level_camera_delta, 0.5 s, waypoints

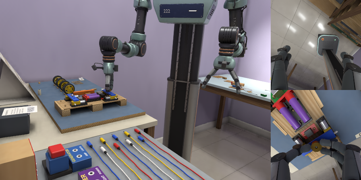R -124 292 1023, 0 100 0, -3 0 100, 20, tips 0 -20 130, 12 17 131, -12 18 131. L 399 232 930, 0 100 0, -89 0 45, 126, tips 0 75 145, 12 -74 147, -12 -74 147. Base. Camera 379, 1 27 96, 100 -4 0

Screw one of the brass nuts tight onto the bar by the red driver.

R501500500500375500505t500498499i500503499m500503499 L500500500500500500500 B500500500
